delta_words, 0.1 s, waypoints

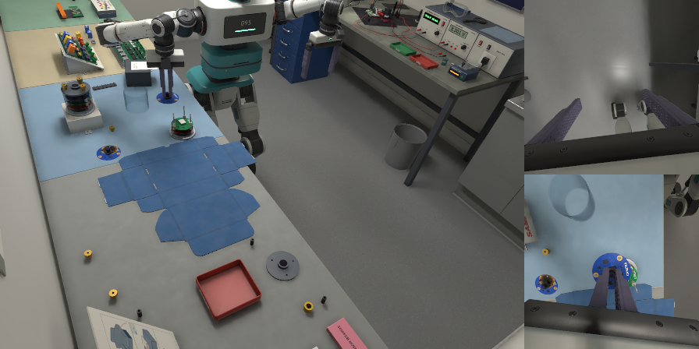R -271 788 1258, 0 100 1, 97 0 25, 12. L 310 714 1408, 0 100 0, -86 0 -51, 128. Base. Camera 948, 8 68 73, 99 -11 0

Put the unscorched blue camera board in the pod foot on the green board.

R right 1 down 4 near 1 tipaway 0 close 12 L right 1 away 1 B500500500
